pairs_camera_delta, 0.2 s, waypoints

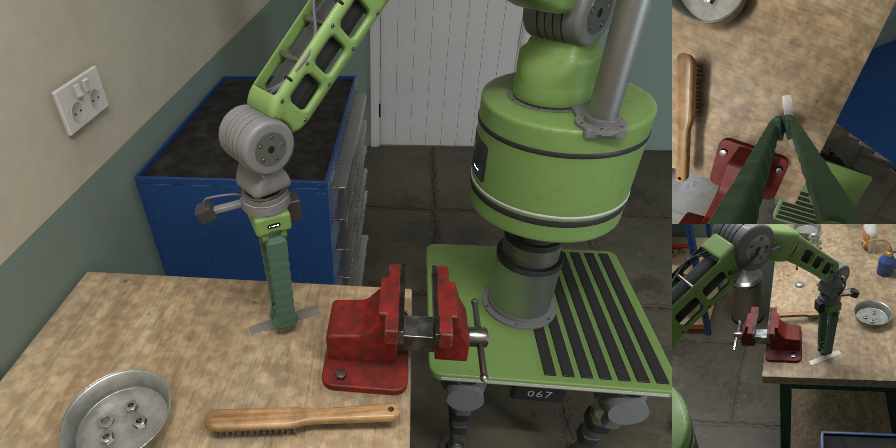R -89 148 845, 5 81 59, -36 -53 77, 0. Camera 646, -5 -81 -58

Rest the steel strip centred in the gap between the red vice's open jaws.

position x=+0 y=-3 z=+12 rotation rx=+0.0 ry=-0.4 rz=-0.3
